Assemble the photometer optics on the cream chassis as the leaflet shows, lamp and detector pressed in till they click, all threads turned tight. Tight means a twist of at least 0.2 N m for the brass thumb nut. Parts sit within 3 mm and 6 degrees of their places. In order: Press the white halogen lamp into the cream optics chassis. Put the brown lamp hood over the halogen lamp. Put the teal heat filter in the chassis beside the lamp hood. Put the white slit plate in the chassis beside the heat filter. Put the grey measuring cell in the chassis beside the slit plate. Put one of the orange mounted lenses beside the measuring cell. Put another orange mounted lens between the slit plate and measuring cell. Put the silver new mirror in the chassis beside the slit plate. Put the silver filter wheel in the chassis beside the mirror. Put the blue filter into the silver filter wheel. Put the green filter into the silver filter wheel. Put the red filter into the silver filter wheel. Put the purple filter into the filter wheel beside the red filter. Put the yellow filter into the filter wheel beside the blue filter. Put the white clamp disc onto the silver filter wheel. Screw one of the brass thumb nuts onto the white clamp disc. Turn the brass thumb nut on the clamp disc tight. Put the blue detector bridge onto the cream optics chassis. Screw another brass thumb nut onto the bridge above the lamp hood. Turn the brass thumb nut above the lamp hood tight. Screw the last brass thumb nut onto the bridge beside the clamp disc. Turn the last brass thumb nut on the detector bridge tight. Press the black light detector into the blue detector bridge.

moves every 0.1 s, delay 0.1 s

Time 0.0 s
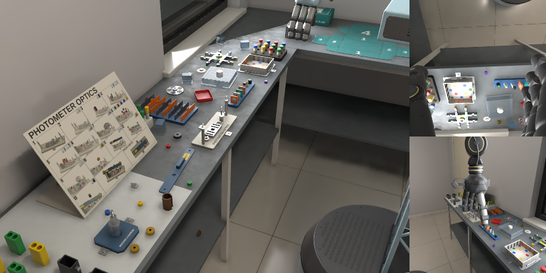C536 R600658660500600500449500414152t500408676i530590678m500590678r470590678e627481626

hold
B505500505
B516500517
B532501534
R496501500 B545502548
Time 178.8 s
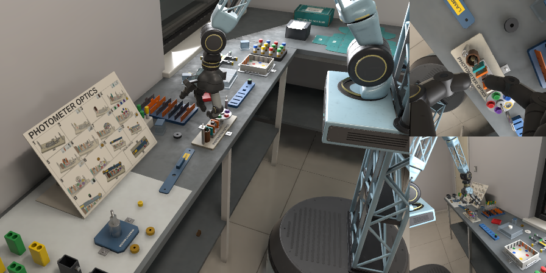C536 R494695552492600498449497586018t500478658i530624657m500520660r470616664e568533559

R470500449501508499500r500506495
R468500447501508499500
R466501445501509499500r500505496
R466500444501509499500r500505496
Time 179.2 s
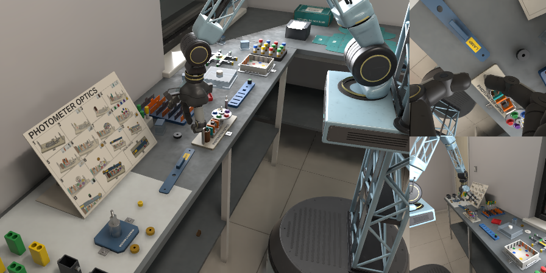C536 R481695531493600501460496592018t500478658i530624657m500520660r470619662e558537547

R466500444502509499500r500505496
R466500444502509499500r500503497
R466500444501509500500e478524468
R466500445501509500500
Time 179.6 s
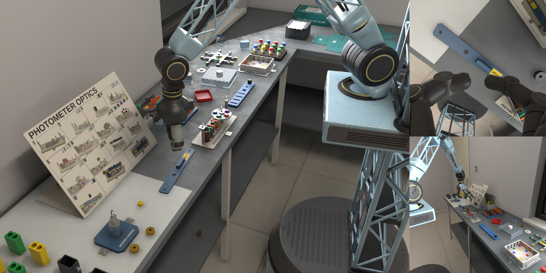C536 R467695508496600504473495596018t500478658i530624657m500520660r470623658e549546531

R469500449501509499500
R472501452500507499500
R476504460500506500500
R480508468500504500500
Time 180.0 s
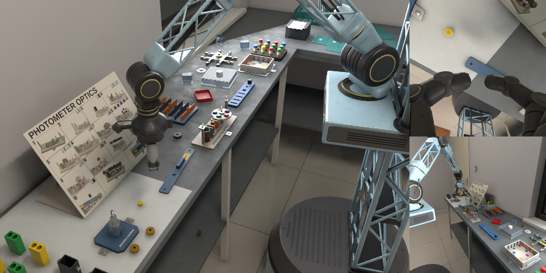C536 R454696485499600506485493599018t500478658i530624657m500520660r470624657e540557518

R484516474500503500500
R487524480
R491528486
R495528492
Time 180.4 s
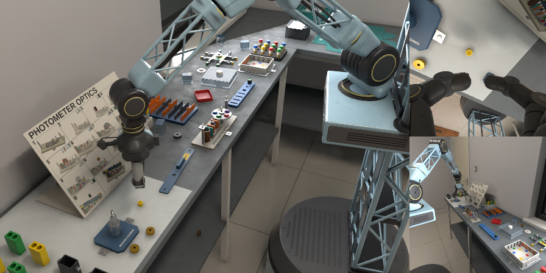C536 R446702474500600507490493599018t500478658i530624657m500520660r470625657e533568510

R498524496
R499518498
R500511499
hold
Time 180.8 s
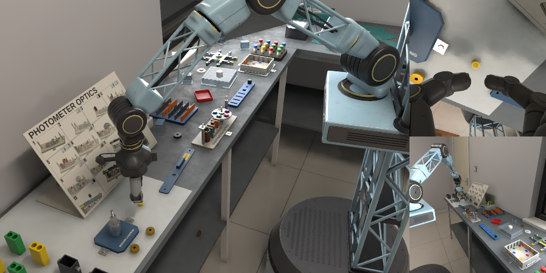C536 R445711471500600507490493599018t500478658i530624657m500520660r470625657e529574507

hold
hold
hold
R499508500e496504502
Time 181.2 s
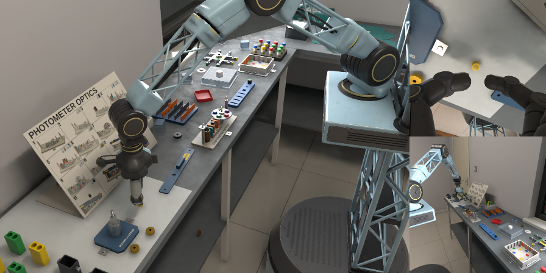C536 R445713471499600507490493599018t500478658i530624657m500520660r470625657e529575507

R498516500e494509501
R498520501e494511499
R500518501e495510498
R500513500500500501500
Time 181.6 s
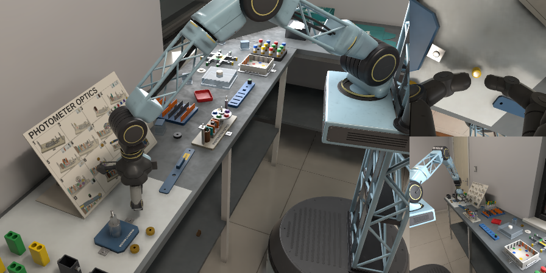C536 R444720471499600507490493599018t500478658i530624657m500520660r470625657e527578507

R500511500
hold
hold
R500499501
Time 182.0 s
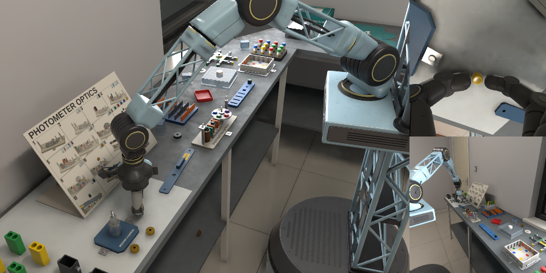C536 R444723471499600507490493599018t500478658i530624657m500520660r470625657e526581506

hold
Rt500502500m500498500
Rt500505500m500495500
hold
Rt500504500m500495500
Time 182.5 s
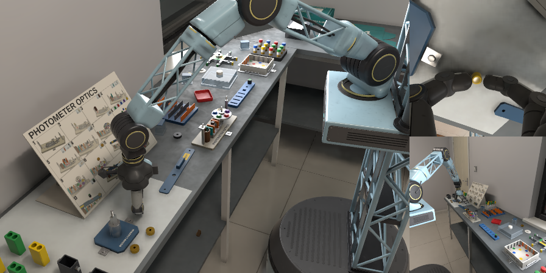C536 R444723471498600507490493599013t500481658i530624657m500517660r470625657e526581506

Rt500504500m500495500
Rt500499500m500499500
Rt500500498i500498501m500497498r500498502
Rt500501498i500493506m500496497r500493506
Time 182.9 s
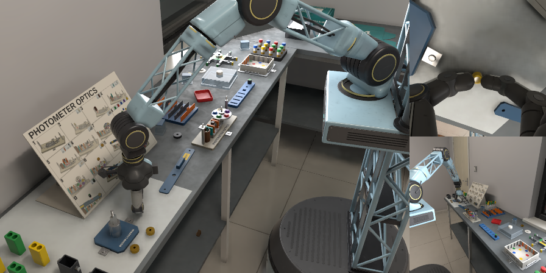C536 R444723471498600507490493599008t500483658i530624657m500514660r470625657e526580506

R500500500i500493506r500493506
R500495500t500504499i500493505m500495498r500492506
R500490500i500492506r500492506
R500482500t500505498i500492506m500494497r500492506
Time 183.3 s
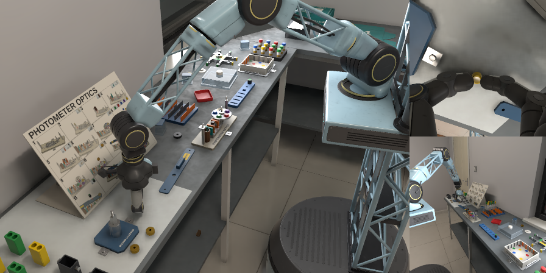C536 R444722471498600507490493599008t500482658i530616664m500514660r470616664e526580506

R501476500i500492505m500492496r500492505
R500467500t500505497i500492505r500492505
R500461501i500492505r500492505
R501461503i500492505r500492505
